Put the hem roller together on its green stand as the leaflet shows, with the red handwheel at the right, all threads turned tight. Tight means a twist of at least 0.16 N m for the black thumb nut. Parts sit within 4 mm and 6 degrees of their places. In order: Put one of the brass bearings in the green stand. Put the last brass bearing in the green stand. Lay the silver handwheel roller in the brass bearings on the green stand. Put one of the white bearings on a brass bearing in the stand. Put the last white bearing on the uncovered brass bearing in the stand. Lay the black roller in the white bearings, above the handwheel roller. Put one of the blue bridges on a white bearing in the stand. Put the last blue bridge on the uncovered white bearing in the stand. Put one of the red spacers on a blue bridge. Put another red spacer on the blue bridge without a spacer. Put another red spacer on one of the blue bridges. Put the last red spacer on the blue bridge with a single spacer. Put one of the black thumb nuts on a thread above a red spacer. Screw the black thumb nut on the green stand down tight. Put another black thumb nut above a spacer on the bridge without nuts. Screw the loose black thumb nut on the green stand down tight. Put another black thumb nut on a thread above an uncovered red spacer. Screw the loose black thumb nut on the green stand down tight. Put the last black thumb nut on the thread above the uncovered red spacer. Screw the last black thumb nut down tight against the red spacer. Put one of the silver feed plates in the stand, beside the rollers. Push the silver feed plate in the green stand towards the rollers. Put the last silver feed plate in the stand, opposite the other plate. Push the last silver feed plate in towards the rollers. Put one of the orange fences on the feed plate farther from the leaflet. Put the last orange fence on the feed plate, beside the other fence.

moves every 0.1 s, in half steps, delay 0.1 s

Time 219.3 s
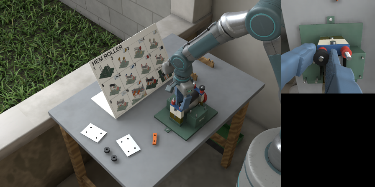C546 R538765486500600501458499591023e591633445

hold
R500498500498502499510
R499496502498502499509
hold
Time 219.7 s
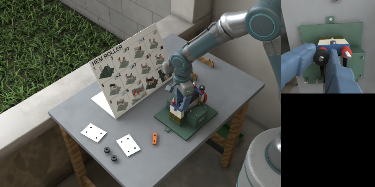C546 R538765486500600500459500591028e591633446

hold
hold
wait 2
R503472499
R497450497500502500506
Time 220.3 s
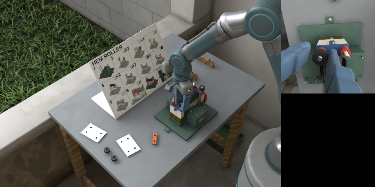C546 R538765486500600500459500591032e591633446

R471458481500504500500
R440488463500506500500
R406516445500510500500
R391530434500512500500
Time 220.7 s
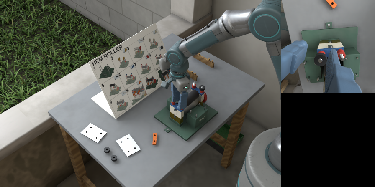C546 R532758483500600500462500592038e591632442

R384538429499512502500
R383540430499512502500
R384544430499512502500
R385546431499512502500
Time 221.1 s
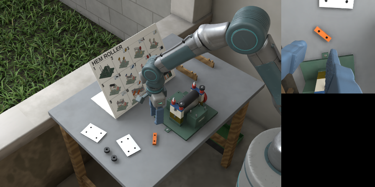C546 R508766469501600500470500595038e574641440

R386548432499512502500
R387550433501512504500
R392552435501512504500
R400552440499512504500
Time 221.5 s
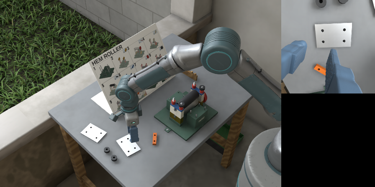C546 R484776454501600500479500598038e557655434

R423550455500510502500
R450542471500506502500
R478524487
R495506495499502504500
